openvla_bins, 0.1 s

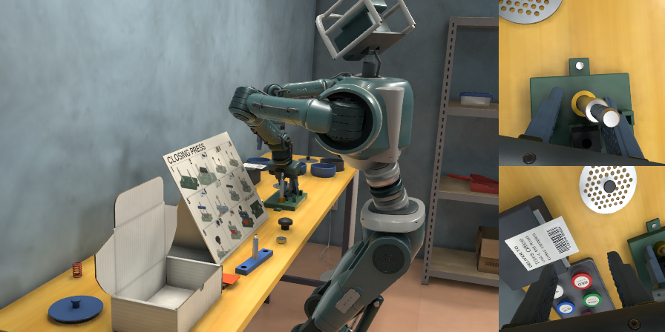R 67 -69 2055, -10 99 9, 87 13 -47, 54. L 145 83 1941, 23 79 57, 82 16 -55, 41. Base. Camera 544, 3 -97 -22

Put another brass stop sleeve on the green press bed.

128 128 128 128 128 128 126 128 127 127 128 128 128 96 128 128 128
